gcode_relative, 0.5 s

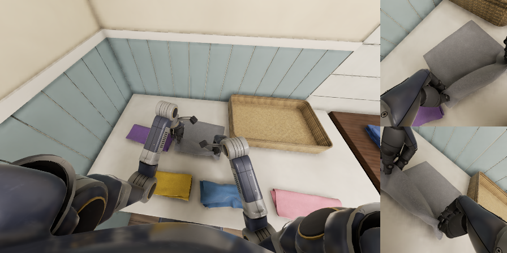R 391 -79 58, -13 6 -99, 99 6 -13, 0, tips 14 36 124, 21 50 125, 4 45 124, -12 47 122, -28 49 109. L 422 112 66, -45 -2 -89, -89 10 45, 0, tips 15 -38 126, 20 -52 126, 4 -51 126, -12 -47 122, -28 -49 110. Base. Head 8 55. Camera 104 10 662, 57 8 -82, 14 -99 0

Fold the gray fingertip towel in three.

T1 G91 G1 X11.0 Y-2.2 Z-14.5 A-0.5 B3.3 C0.1 S0.0
T2 G91 G1 X21.7 Y-3.5 Z-22.3 A1.3 B11.0 C0.1 S0.0
